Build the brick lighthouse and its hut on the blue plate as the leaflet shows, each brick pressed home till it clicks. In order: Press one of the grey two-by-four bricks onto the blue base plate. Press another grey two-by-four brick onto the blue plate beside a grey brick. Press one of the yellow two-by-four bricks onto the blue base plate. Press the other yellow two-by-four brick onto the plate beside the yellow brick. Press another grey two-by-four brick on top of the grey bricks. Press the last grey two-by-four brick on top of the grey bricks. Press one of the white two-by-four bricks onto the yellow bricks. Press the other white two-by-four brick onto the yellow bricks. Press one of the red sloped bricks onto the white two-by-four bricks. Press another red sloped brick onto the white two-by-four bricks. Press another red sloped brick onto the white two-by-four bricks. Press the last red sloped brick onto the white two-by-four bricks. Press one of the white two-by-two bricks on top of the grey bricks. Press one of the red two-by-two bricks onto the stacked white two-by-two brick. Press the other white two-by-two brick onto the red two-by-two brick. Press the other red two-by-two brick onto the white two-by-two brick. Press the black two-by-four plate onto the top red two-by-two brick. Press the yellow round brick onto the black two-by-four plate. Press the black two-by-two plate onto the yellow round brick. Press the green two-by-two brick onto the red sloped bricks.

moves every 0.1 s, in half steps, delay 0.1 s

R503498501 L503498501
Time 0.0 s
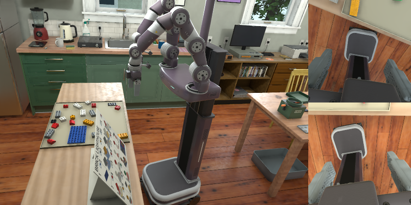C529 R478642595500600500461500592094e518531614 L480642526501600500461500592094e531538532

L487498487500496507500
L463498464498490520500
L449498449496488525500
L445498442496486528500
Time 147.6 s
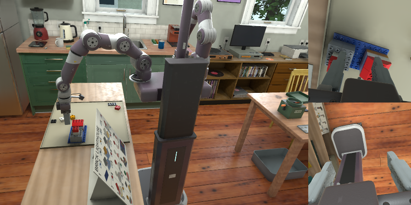C529 R556641638500600500596500528094e572532595 L387688509500600500465500594047e424573525

L430518586501472502500
L441528593501472502500
L450534597501472502500
L463542594501472502500
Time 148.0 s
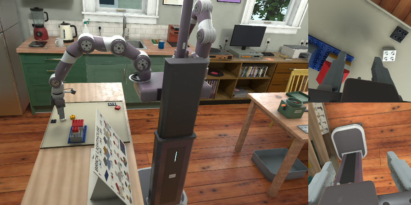C529 R556641638500600500596500528094e572532595 L372693528501600499447501585047e416580537

L472546586502474503500
L485544562502482503500
L494534534501492502500
L499520514
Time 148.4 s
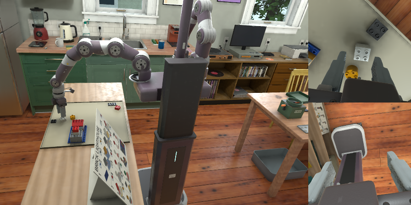C529 R556642638500600500596500528094e572532595 L366702543500600499434501575047e411590547

hold
hold
hold
hold
hold
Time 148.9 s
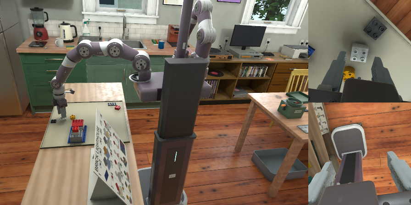C529 R556642638500600500596500528094e572532595 L366704544500600500434500575047e410593549

L503498498
hold
hold
L502498499
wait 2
L503510501500498500500
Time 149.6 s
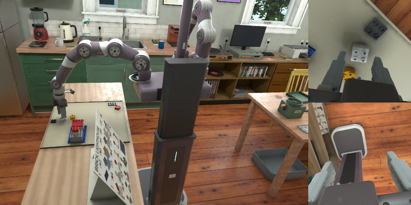C529 R556642638500600500596500528094e572532595 L366704544500600500434500575047e410592548

L503520501500496500500
L501526502
L501526502
L503524501
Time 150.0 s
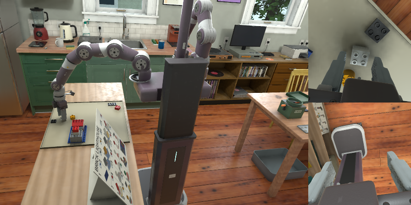C529 R556642638500600500596500528094e572532595 L366708544500600500433500574047e410596548

L502516499
hold
hold
L503498501501500502460
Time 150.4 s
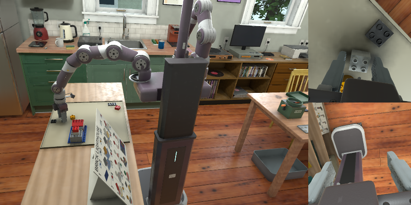C529 R556642638500600500596500528094e572532595 L366712544500600500433500574047e409600548

L503498501500500500460
L500498500500500500467
L500498500
hold
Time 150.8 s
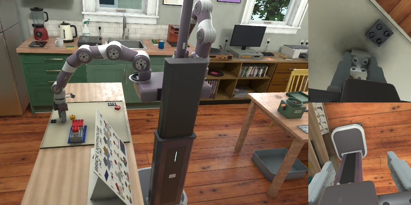C529 R556642638500600500596500528094e572532595 L366712544500600500433500574030e409600548

hold
L503482498
L508464493500502500500
L520446479500510500500
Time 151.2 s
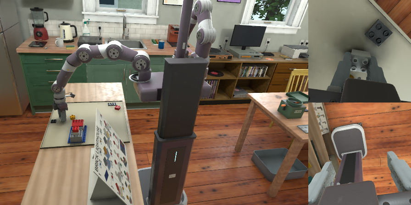C529 R556642638500600500596500528094e572532595 L366710544499600500433500574030e410598548

L534434464500518500500
L544432449499522498500
L552436439499524498500
L555442433499526498500
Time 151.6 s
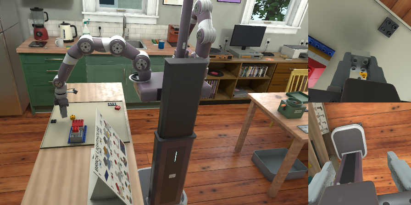C529 R556642638500600500596500528094e572532595 L373697535499600500443500582030e413585544

L557448432499526498500
L561454427499526498500
L563458426499524498500
L564464423499526498500
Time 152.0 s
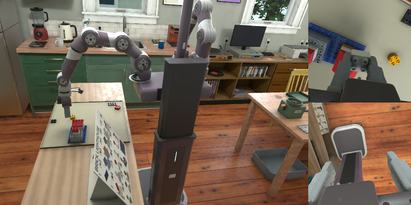C529 R556642638500600500596500528094e572532595 L385687521499600500460499591030e421572534

L565470425499526498500
L561480427499524498500
L555490435498520497500
L540504453498514497500
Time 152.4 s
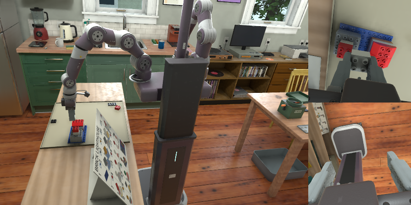C529 R556641638500600500596500528094e572532595 L398681505499600501476499597030e430565525

L523514472499508498500
L512512488
hold
hold
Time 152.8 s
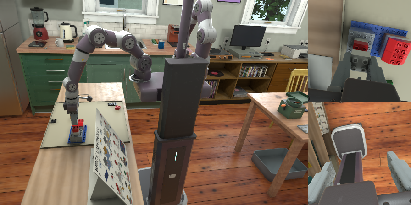C529 R556641638500600500596500528094e572532595 L402684500500600500481500598030e432566520

hold
hold
hold
L499498503
hold
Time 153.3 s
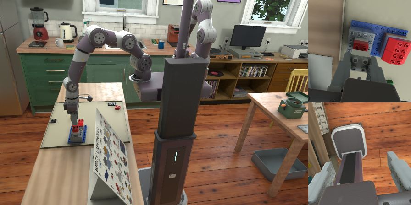C529 R556641638500600500596500528094e572532595 L402683500500600500481500598030e432566520

hold
hold
L504510502
L504522502
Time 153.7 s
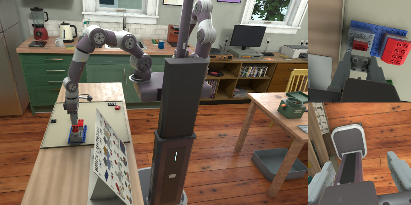C529 R556641638500600500596500528094e572532595 L402684500500600500481500598030e432566520

L504526502
L501524502
L501516502
L503508501
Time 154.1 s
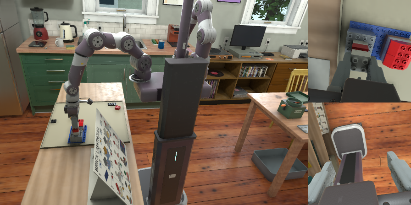C529 R556641638500600500596500528094e572532595 L402689501500600500481500598030e430570519

L503504501
L501502502
L501500502
L502500499
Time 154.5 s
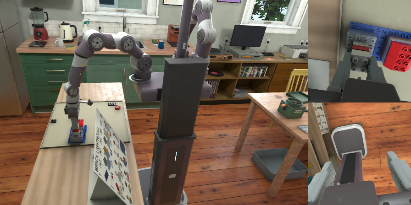C529 R556641638500600500596500528094e572532595 L402690500500600500481500598030e430571519

L503504501
L501510502
L501516502
L501520502
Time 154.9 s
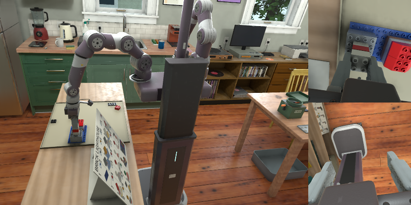C529 R556642638500600500596500528094e572532595 L402691500500600500481500598030e430572518

L501520502
L501522502
hold
hold
L501510502
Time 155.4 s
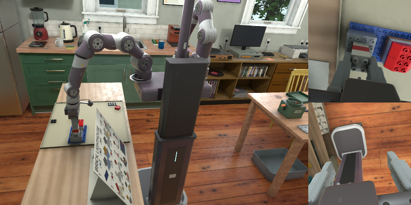C529 R557642638500600500596500528094e572532596 L402691500500600500481500598030e429573518

L501500502500500500514
L501498502
hold
L504494502
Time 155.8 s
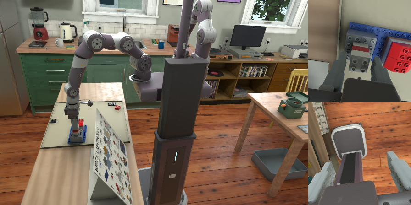C529 R556641638500600500596500528094e572532595 L402692500500600501481499598044e430572518

L504492502
L505478504
L507462512500502500500
L520452537500508500500
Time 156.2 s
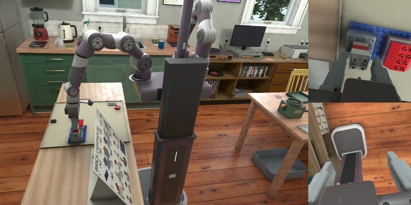C529 R556641638500600500596500528094e572532595 L402689501500600500481500598044e430570519

L536452565499512498503
L546464586499514498500
L550480596500514500500
L552494600500514500500
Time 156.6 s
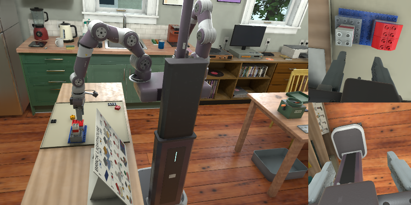C529 R556641638500600500596500528094e572532595 L408680512500600499488501599047e435560527

L552502600502514499500
Re500502500 L554510600502514499500e493490555
L554514600502516499500e492498561
Re501500502 L553516601502516499500e496506565
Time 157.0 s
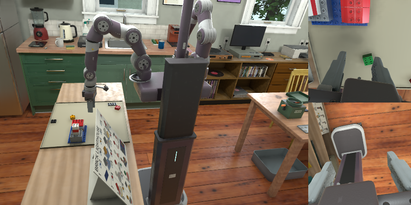C529 R556642638500600500596500528094e572532595 L419681533500600499499501600047e436555539

L553520601502514499500e496512576
L553524599500514500500e488518582
L552526597500516500500e489524592
L551528598503516501500e496528600
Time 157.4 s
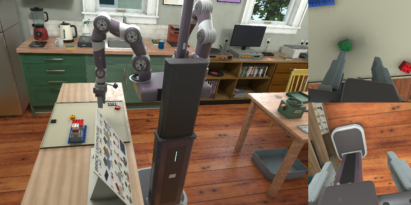C529 R556642638500600500596500528094e572532595 L430685554500600499510501600047e434558555

L552532597503516501500
L551536595502514499500
L550540593503514498500
L547546588504514500500
